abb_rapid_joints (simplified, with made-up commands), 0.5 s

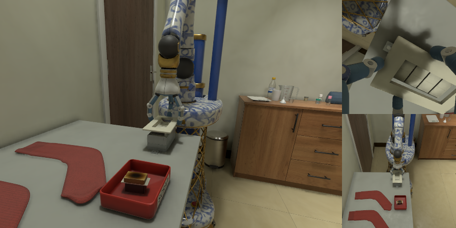R joints -13 12 -9 136 4 33 -3, 364 27 82, -1 0 -100, 100 8 -1, 82, tips 0 -32 145, 51 27 147, -51 26 147. Torso joints 505. Base. Camera 947 236 264, -92 -30 -26, -32 94 4
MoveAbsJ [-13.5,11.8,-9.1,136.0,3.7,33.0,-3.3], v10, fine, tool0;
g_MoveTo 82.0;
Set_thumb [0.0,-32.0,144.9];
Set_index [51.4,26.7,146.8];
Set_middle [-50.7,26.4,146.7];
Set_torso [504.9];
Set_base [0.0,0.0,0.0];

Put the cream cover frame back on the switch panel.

MoveAbsJ [-13.0,12.4,-8.9,136.8,4.4,30.9,-4.2], v10, fine, tool0;
g_MoveTo 67.5;
Set_thumb [0.0,-23.1,142.1];
Set_index [25.4,19.7,144.8];
Set_middle [-24.9,18.6,143.7];
Set_base [0.0,0.1,0.0];
